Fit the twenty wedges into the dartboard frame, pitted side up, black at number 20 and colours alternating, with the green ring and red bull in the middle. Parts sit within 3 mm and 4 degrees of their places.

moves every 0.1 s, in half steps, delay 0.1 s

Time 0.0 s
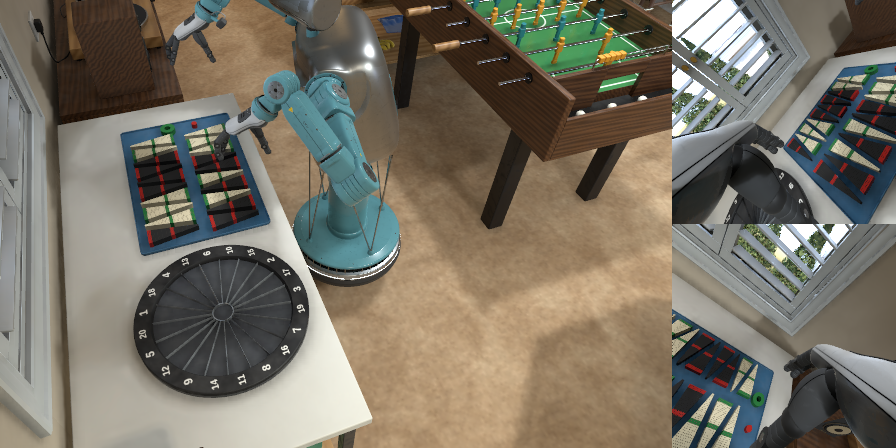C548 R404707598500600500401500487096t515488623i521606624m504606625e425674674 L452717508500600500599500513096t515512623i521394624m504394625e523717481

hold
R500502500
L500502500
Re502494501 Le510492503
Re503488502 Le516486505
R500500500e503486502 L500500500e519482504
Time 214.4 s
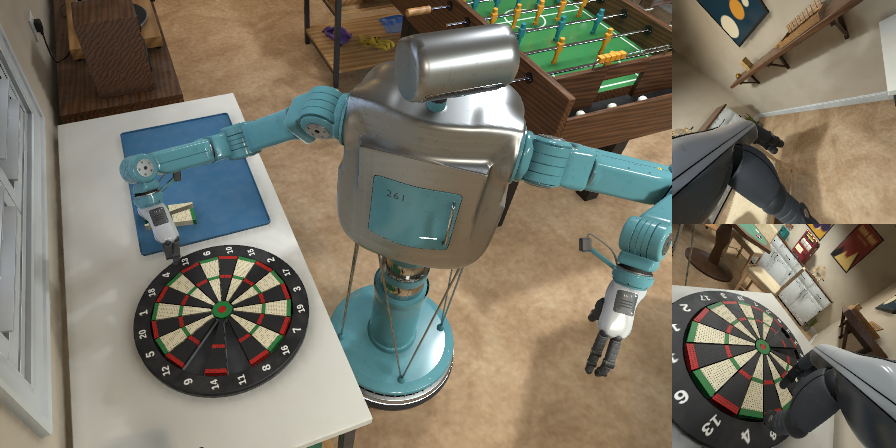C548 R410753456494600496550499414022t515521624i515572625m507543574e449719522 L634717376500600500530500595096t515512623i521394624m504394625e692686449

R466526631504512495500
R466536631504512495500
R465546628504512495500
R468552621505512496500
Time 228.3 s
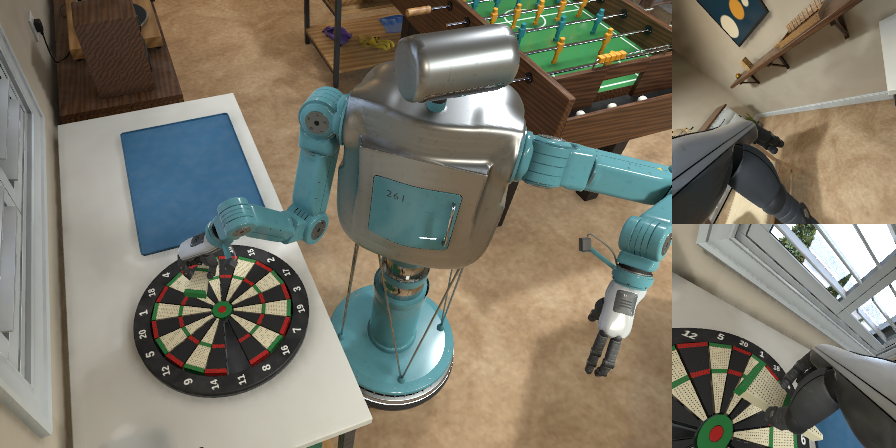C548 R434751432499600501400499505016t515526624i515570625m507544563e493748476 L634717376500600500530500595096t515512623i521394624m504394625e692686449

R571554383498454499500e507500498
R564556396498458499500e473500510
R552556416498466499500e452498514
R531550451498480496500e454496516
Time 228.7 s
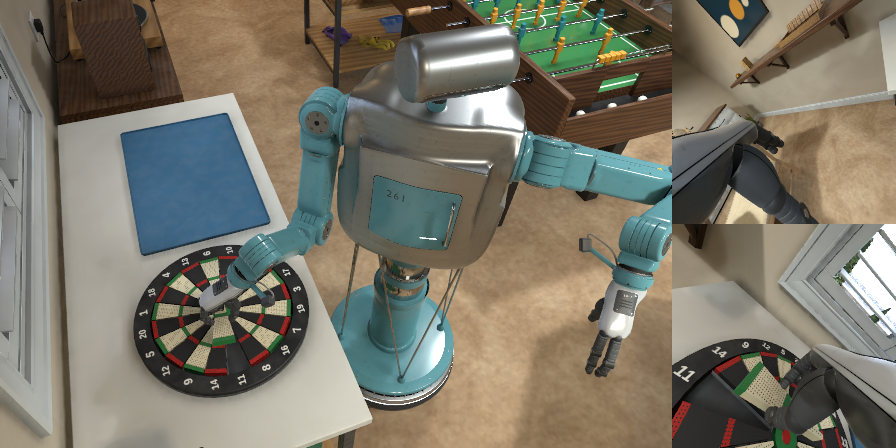C548 R448761408499600501404499473016t515526624i515570625m507544563e495748475 L634717376500600500530500595096t515512623i521394624m504394625e692686449

R513540479498492496500e464498518
R501524496498498499500e479500515
hold
hold
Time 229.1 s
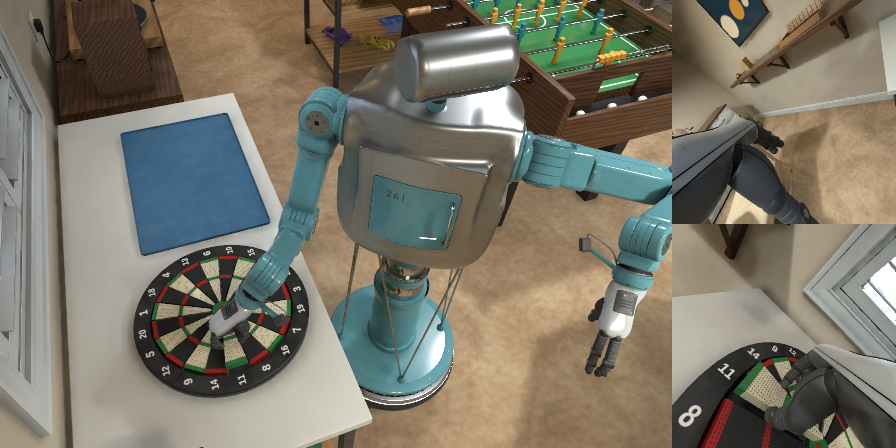C548 R453769401500600500407500464016t515526624i515570625m507544563e488748477 L634717376500600500530500595096t515512623i521394624m504394625e692686449

hold
hold
hold
R502502501492500497500
R502506501486500495500e494502525
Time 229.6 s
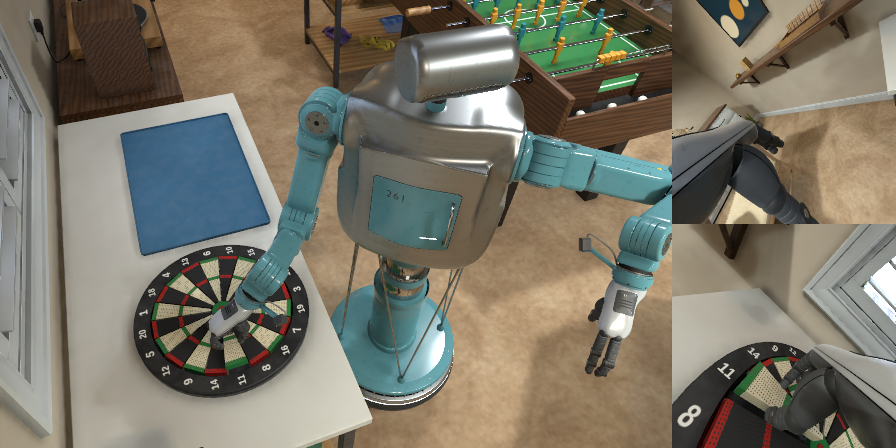C548 R452770401500600500407500464016t515526624i515570625m507544563e488748478 L634717376500600500530500595096t515512623i521394624m504394625e692686449

R500512503485500494500e487502531
R499516504488500493500e485502531
R499516504492500497500e487500525
R499514504e485498517
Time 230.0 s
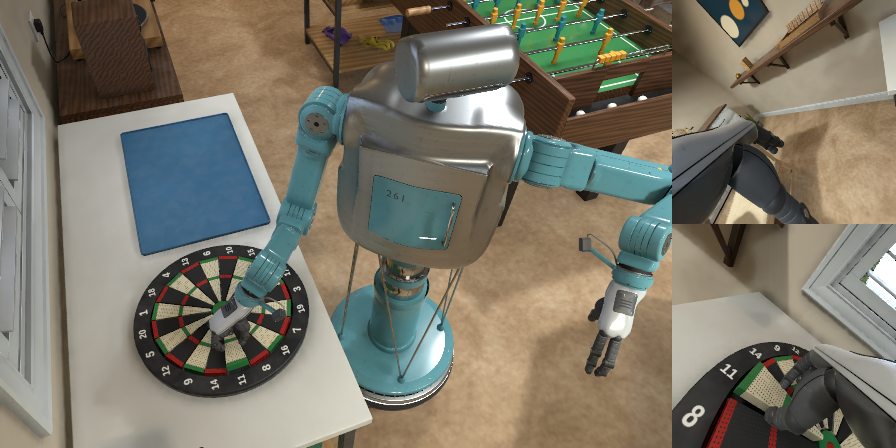C548 R453772401504599490407500464016t515526624i515570625m507544563e486748483 L634717376500600500530500595096t515512623i521394624m504394625e692686449

hold
hold
R500500500
hold
hold
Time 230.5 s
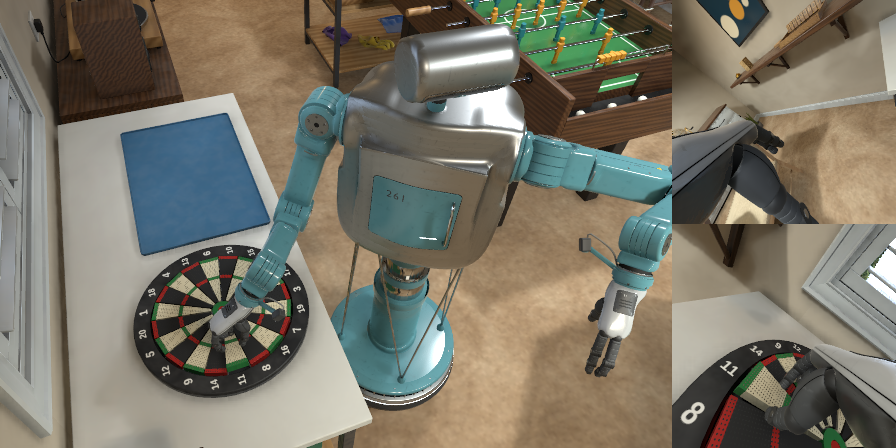C548 R453774402504599489407500464016t515526624i515570625m507544563e484748485 L634717376500600500530500595096t515512623i521394624m504394625e692686449

R500502500t501504499i500496499
Rt499500500i500499500
Rt500499500i500501500
Rt500498500i500501500
Rt500497500i500502500
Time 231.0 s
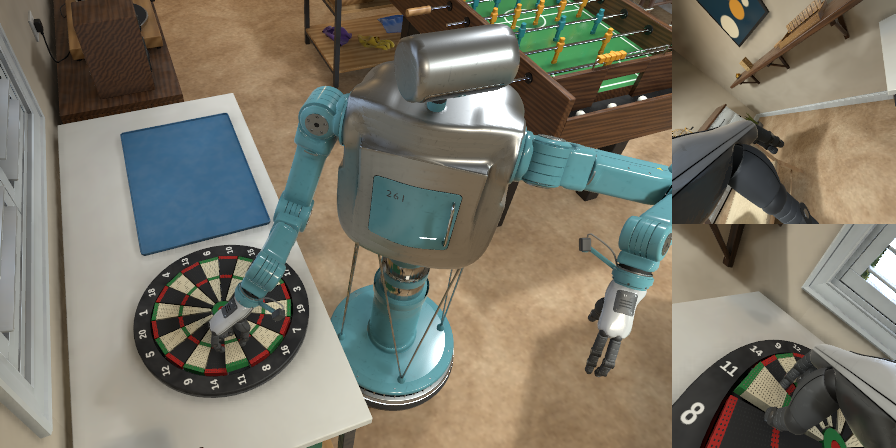C548 R452774402504599489407500464018t515525624i515572625m507544563e484748485 L634717376500600500530500595096t515512623i521394624m504394625e692686449

R500500500
R500488500
R499470504500498500500t500498500
R487454528502488501500t500498500i500499500m500499504
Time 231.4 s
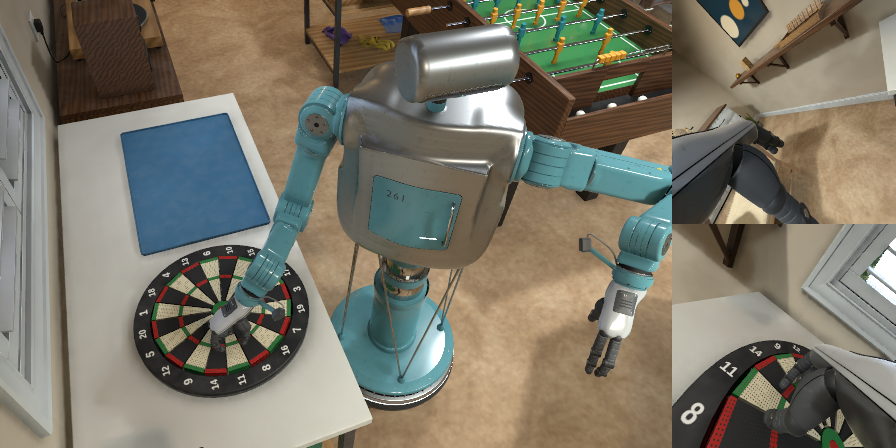C548 R453772402504599489407500464021t515523624i515573625m507544563e484748485 L634717376500600500530500595096t515512623i521394624m504394625e692686449

R474450555502476501500m500499507
R463456580504468501500m500499507
R460464592504462501500m500500506
R459468596503460502500m499501504
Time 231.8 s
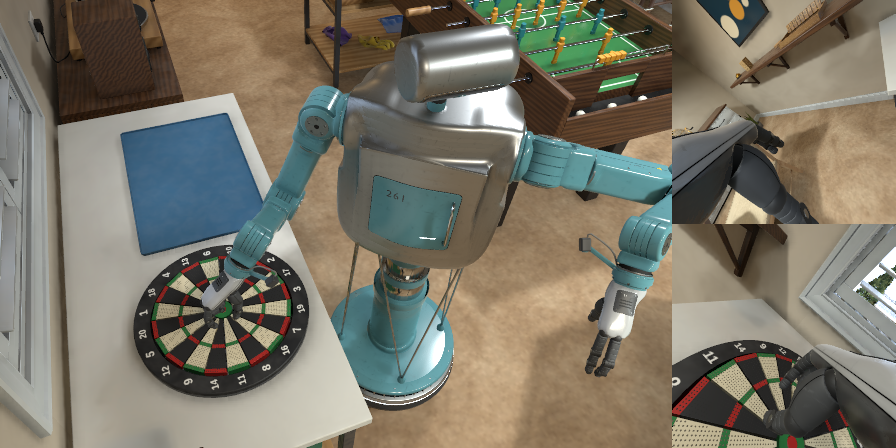C548 R447762415505600492415500448021t515521624i515572625m507543570e477746495 L634717376500600500530500595096t515512623i521394624m504394625e692686449

R459468596503458502500
R459468596503458502500m500500502
R459468596503460502500m500500501
R460468598503460502500
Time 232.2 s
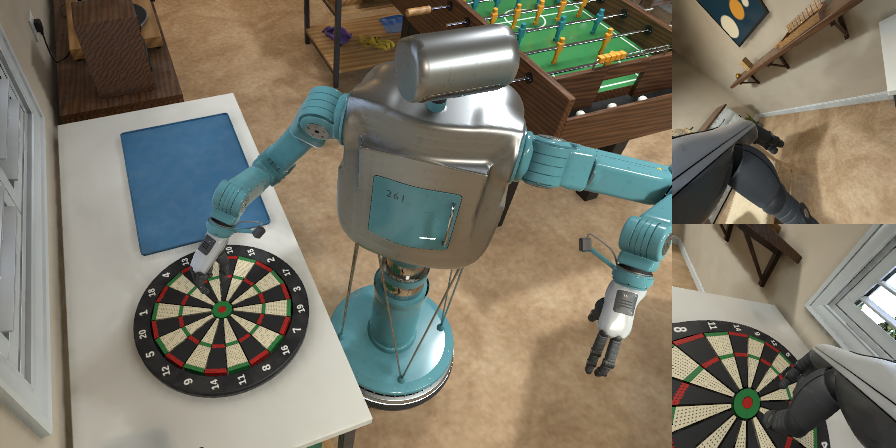C548 R438756436505600496434500424022t515521624i515572625m506543574e469737518 L634717376500600500530500595096t515512623i521394624m504394625e692686449

R459468596503460502500
R459468596503460502500
R459468596502460504500
R461468593502460504500
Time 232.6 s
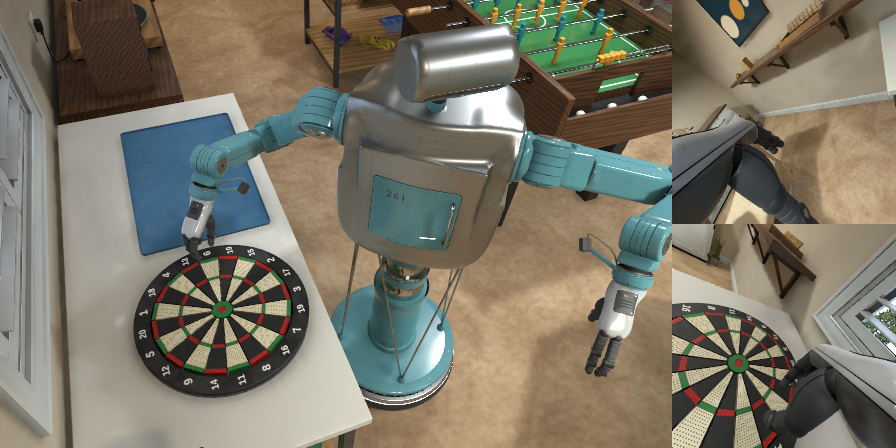C548 R430749456503600499459500409022t515521624i515572625m506543574e469725537 L634717376500600500530500595096t515512623i521394624m504394625e692686449

R463472587502464504500
R471478566502472504500
R482486541502482501500
R493494520500490500500
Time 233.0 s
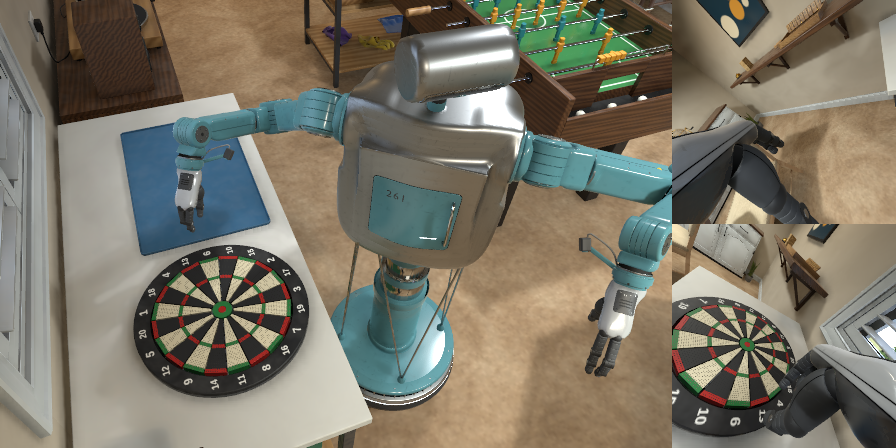C548 R423743473500600500482500402022t515521624i515572625m506543574e471718546 L634717376500600500530500595096t515512623i521394624m504394625e692686449

hold
hold
R498500499
hold
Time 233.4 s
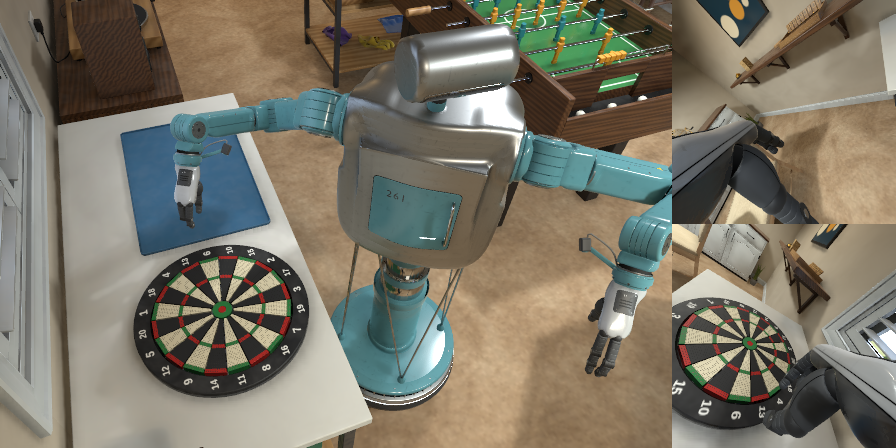C548 R423743474500600499484500401022t515521624i515572625m506543574e471717547 L634717376500600500530500595096t515512623i521394624m504394625e692686449

R500500500
hold
hold
hold
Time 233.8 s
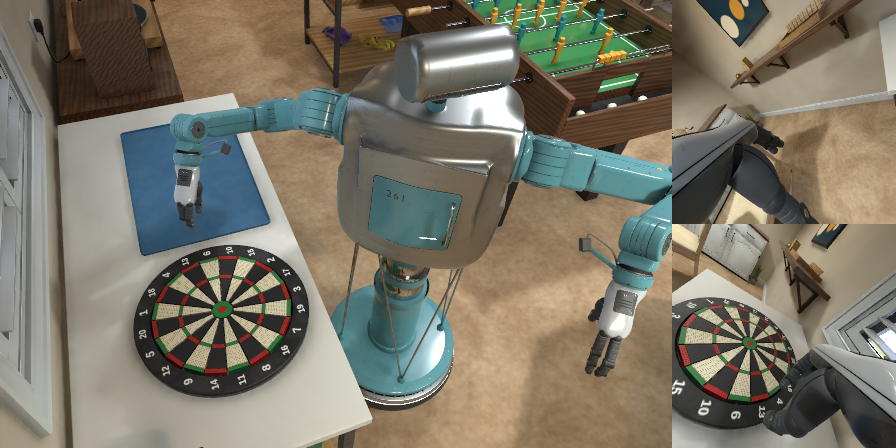C548 R423743474500600500484500401022t515521624i515572625m506543574e471717546 L634717376500600500530500595096t515512623i521394624m504394625e692686449

hold
hold
hold
hold
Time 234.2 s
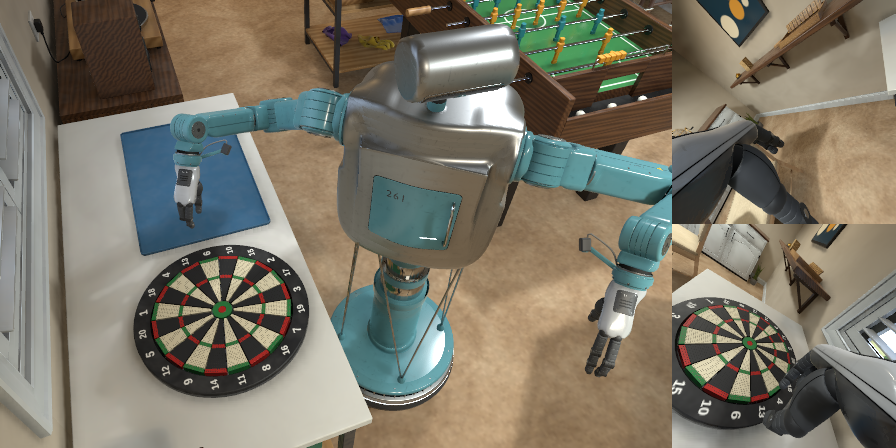C548 R423743474500600500484500401022t515521624i515572625m506543574e471717547 L634717376500600500530500595096t515512623i521394624m504394625e692686449

done
